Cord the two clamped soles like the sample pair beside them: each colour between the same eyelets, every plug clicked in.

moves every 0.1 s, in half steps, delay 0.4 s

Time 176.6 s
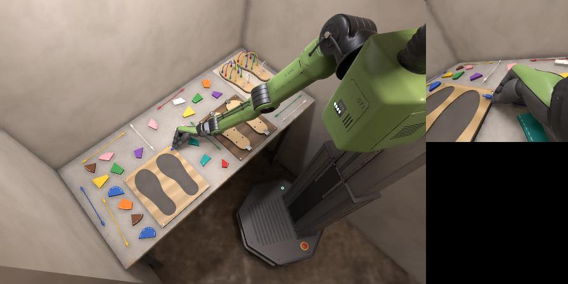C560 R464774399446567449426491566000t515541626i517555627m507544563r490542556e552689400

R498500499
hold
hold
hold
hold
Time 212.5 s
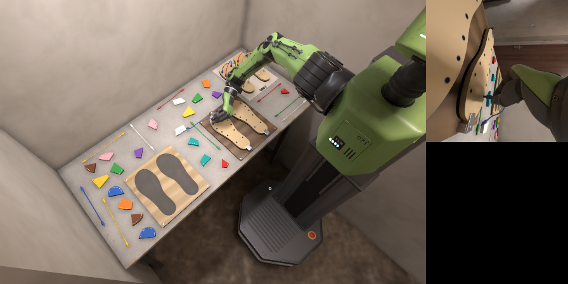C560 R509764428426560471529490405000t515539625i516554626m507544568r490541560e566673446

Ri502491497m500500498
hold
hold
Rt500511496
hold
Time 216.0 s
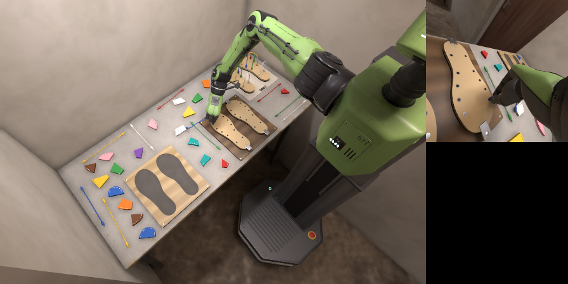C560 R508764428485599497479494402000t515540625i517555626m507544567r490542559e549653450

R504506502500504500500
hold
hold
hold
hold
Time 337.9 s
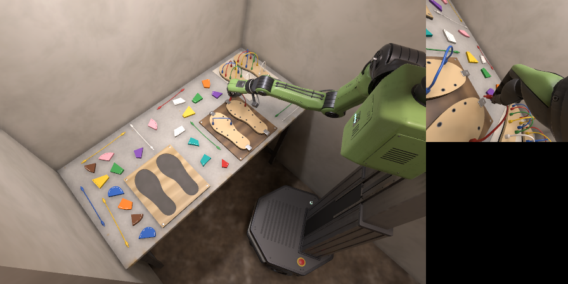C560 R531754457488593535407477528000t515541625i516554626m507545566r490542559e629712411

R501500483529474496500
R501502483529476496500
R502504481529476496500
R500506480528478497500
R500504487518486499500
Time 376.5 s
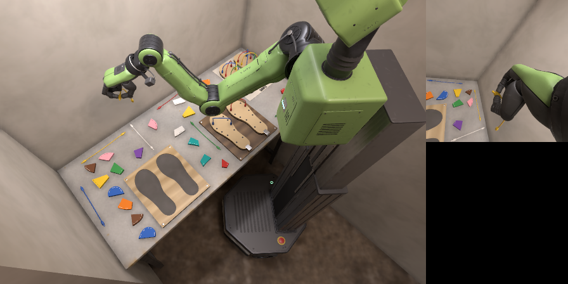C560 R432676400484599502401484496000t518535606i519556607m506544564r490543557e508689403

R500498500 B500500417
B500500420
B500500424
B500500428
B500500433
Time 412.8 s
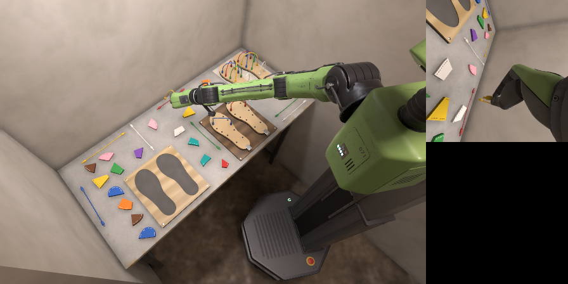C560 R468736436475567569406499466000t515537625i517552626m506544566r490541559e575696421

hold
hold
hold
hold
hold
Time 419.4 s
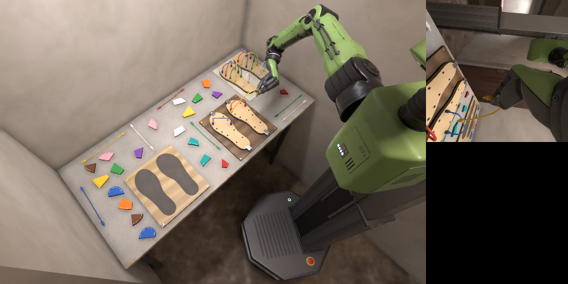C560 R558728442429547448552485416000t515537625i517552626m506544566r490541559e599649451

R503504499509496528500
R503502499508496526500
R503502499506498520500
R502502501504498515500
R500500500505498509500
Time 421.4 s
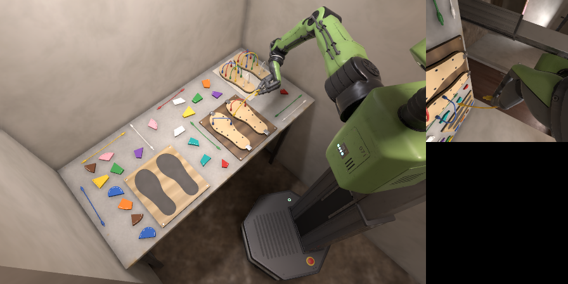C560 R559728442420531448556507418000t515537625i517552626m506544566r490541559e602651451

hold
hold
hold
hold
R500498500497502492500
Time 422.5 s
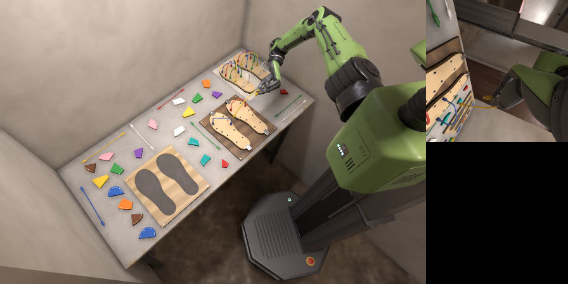C560 R558728442422535448556501417000t515537625i517552626m506544566r490541559e601650451

R500496500495504482500
R500496500497502488500
R500498500497502492500
hold
hold
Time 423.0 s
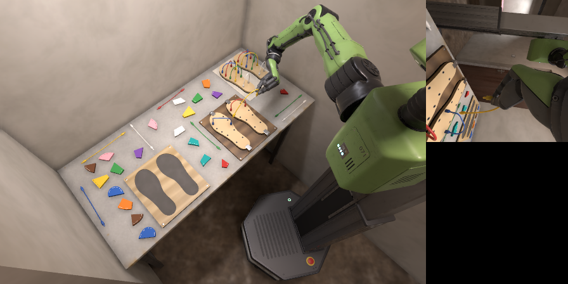C560 R558728442430549448550482416000t515537625i517552626m506544566r490541559e598649451

hold
hold
hold
hold
hold
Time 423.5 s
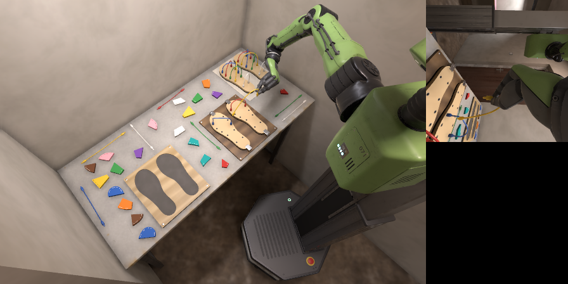C560 R558728442432552448548478415000t515537625i517552626m506544566r490541559e598649451

hold
hold
hold
hold
hold
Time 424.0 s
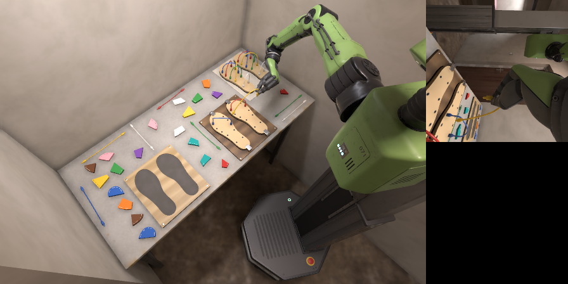C560 R558728442432551448548478415000t515537625i517552626m506544566r490541559e598649451

hold
R500512500502506501500
R502526501504514500500
R504540502504524500500
R504550502504530500500
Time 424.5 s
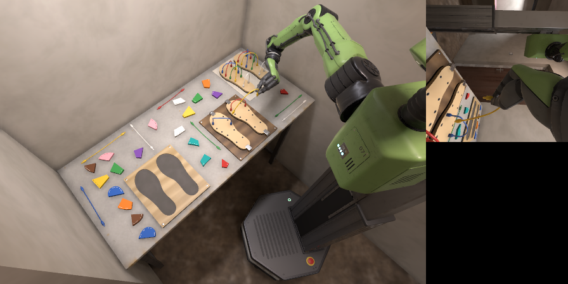C560 R558728442432551448548478415000t515537625i517552626m506544566r490541559e598649451

R503556499504534500500
R502558496503534497500
R501560494502534496500
R502560492500534496500
R501560489500532496500
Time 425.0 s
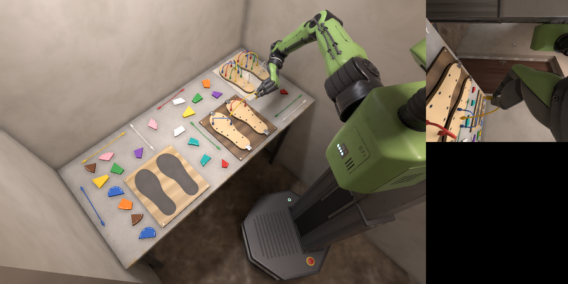C560 R558737443424553463532481407000t515537625i517552626m506544566r490541559e607657448

R500556487500530496500
R499548488499524497500
R501538494499520497500
R499526497500514500500
R499516497500508500500
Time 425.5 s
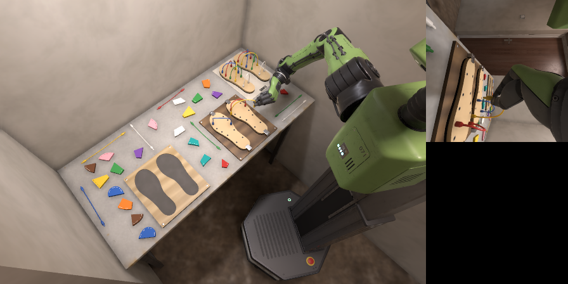C560 R558753442418555487502481402000t515537625i517552626m506544566r490541559e617669441

R500510500
R500504500501502498500
R500502500
hold
R501500498
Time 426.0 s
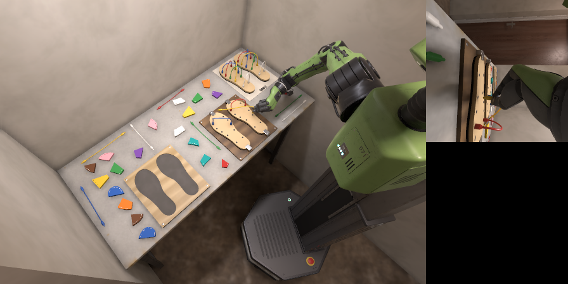C560 R558761441417556498488480403000t515537625i517552626m506544566r490541559e620675437

hold
hold
R500502500499502497500
R500506500498504495500
R501508498498504495500
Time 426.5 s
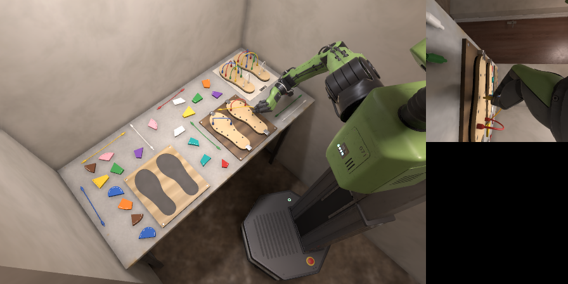C560 R558762441418557499487481403000t515537625i517552626m506544566r490541559e620675437

R501508498499504497500
R500506500499504497500
R498506499
R498506499500502500500
R500504500500502500500
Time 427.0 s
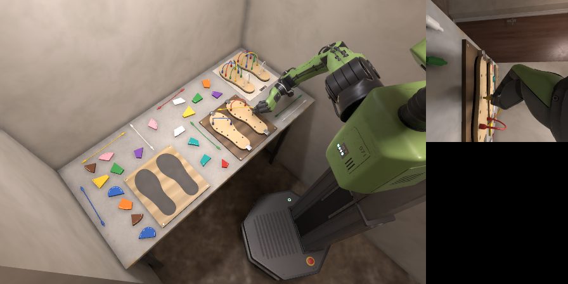C560 R558763441419559501485480403000t515537625i517552626m506544566r490541559e620675437

R500504500
R500502500
hold
hold
R497500501500500487500m500500501
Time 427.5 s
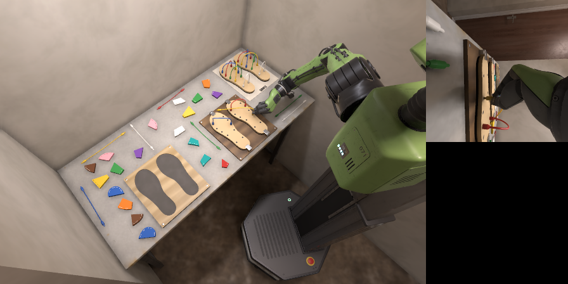C560 R558764441420560502482480404000t515537625i516552626m506544566r490541559e620676436

R495498502497500472500
R493496501496500465500
R493496501497502463500
R496496500497504463500
R496496500498506466500
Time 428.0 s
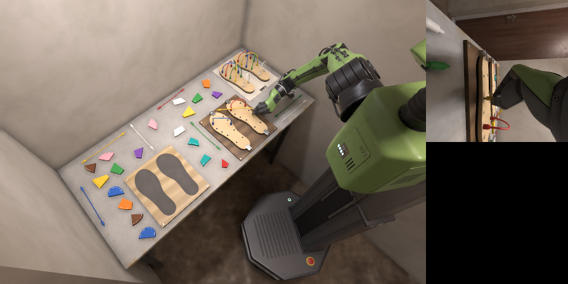C560 R558764441424564502481481404000t515537625i516552626m506544566r490541559e620673439

R496498498498510466500
R495498497495514467500
R496498500495516469500
R496498500494518471500
R496498500494520471500
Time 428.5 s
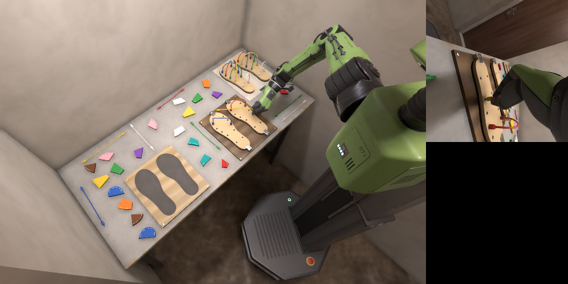C560 R557764441447585503472486405000t515537625i516552626m506544567r490541559e613661446

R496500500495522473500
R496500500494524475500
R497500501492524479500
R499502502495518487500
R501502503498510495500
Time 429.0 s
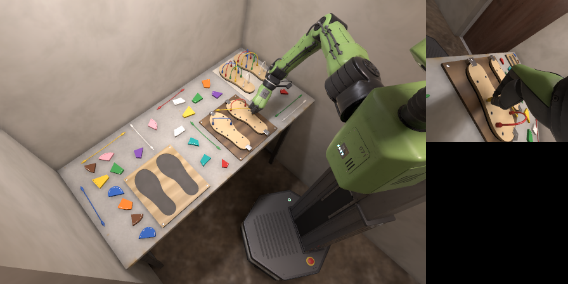C560 R557764441473596505454491412000t515537624i516553626m506544567r490541559e606654449

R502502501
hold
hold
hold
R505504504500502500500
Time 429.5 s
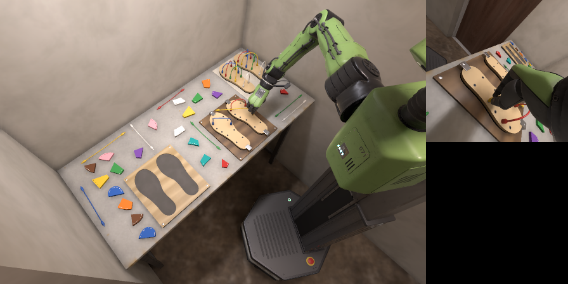C560 R556764441485599504440494420000t515537624i516553626m506544567r490541559e605653450

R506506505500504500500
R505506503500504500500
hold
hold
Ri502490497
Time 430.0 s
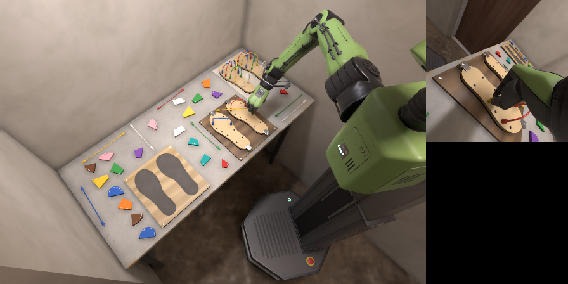C560 R557764441485599504439494421000t515537624i516553626m506544567r490541559e605654450

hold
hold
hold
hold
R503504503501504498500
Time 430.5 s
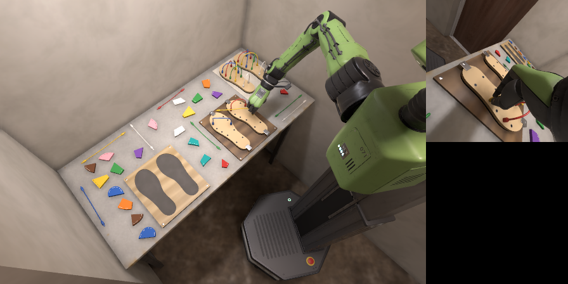C560 R557765441485599504438494421000t515538624i517553626m506544567r490541559e606654449

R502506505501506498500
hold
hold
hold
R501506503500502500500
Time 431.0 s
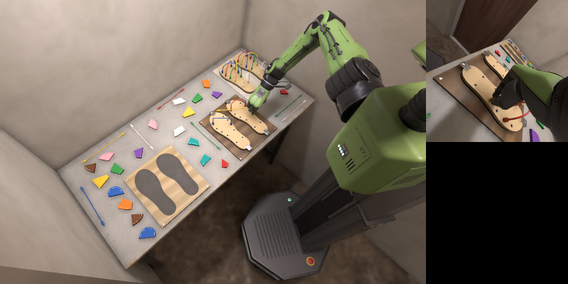C560 R557765442486599504437494422000t515538624i517553626m506544567r490541559e606654449

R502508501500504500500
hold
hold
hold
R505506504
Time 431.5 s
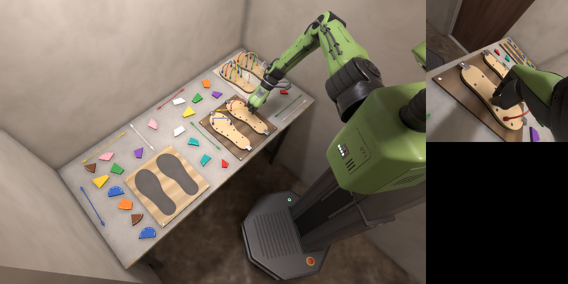C560 R557765442485599504436494423000t514538624i517553626m506544567r490541559e606655449

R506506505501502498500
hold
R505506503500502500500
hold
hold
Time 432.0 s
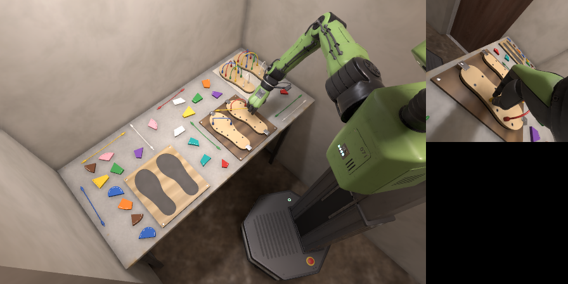C560 R557765442485599505435494424000t513538624i517553626m506544567r490541559e607655449

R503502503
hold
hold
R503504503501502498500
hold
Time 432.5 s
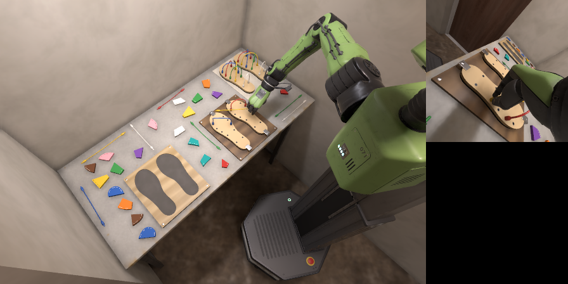C560 R557766441485599504435494425000t513538624i517553626m506544567r490541559e607655449

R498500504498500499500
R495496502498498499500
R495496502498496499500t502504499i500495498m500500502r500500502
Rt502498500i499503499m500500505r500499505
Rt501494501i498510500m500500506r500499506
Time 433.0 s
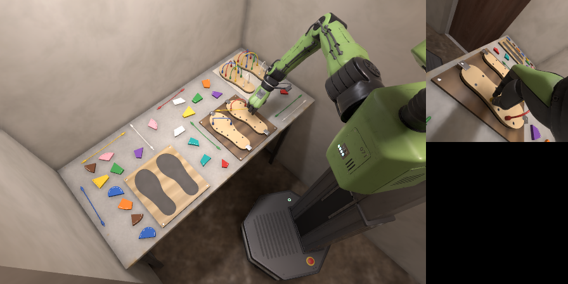C560 R557766441486599505434494425000t513538624i517553626m506544567r490541559e607655449

R500500500500500500500t501494500i498511499m500500505r500499505
R500500500t501495500m500500503
Ri499503500
Rt500499500
hold
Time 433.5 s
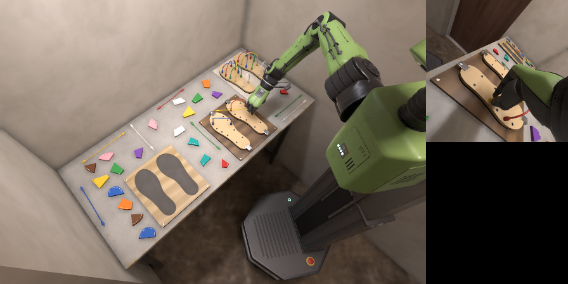C560 R556765442486599503435493424001t515535624i516557626m506544572r490540564e606655449

hold
R504498495498498499500
R508496493496496498500
R515488487488494497500
R520478485482490496500
R520468485475488497500
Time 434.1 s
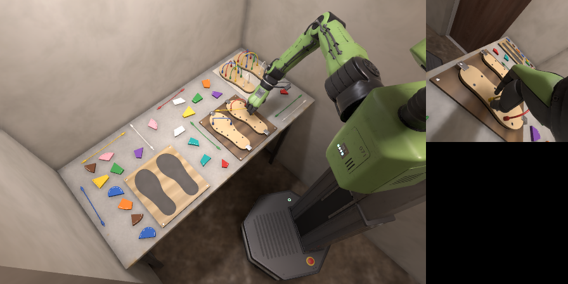C560 R557765441486599503435493424007t515531624i515563626m506544574r490540566e606655449

R517460488470488499500
R514460493473490501500
R511466496478492501500
R508474497484494501500
R505484498491496500500
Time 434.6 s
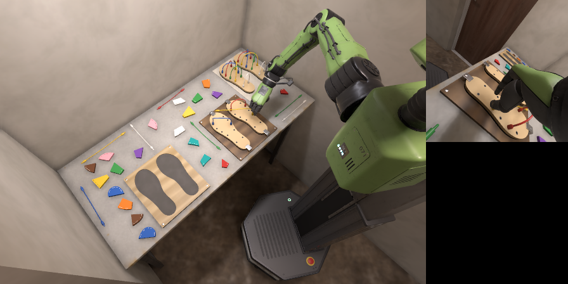C560 R561759437488598484442480421007t515531624i515563626m506544574r490540566e605652450

R503492499496498500500
hold
hold
hold
R485506480499508497500t500499500i500501500
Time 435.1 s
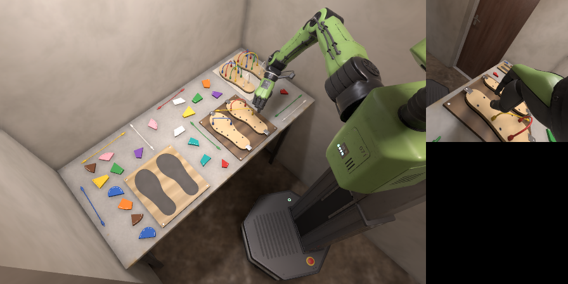C560 R563753436489595471446470421007t515531624i515563626m506544574r490540566e604652450

R467514461496516494500
R452518442495524491500
R442518429493530492500
R438516425492534494500
R438512429492536494500
R441508433491536496500
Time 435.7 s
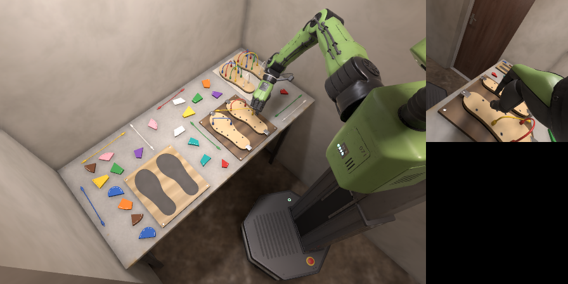C560 R559755431489595470439470427008t515530624i515563625m506544574r490540566e605654450

R441504437490536498500
R441502442489536499500
R442500444489536499500
R444498450491534500500
R442498453491534500500
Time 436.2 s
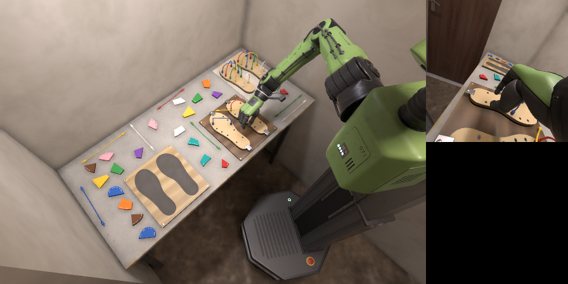C560 R543758412485593467418469452008t515530624i515563625m506544574r490540566e610664446

R442498458489536499500
R441498462489536499500
R440500463489534499500
R439502465490534498500
R438504467488534497500
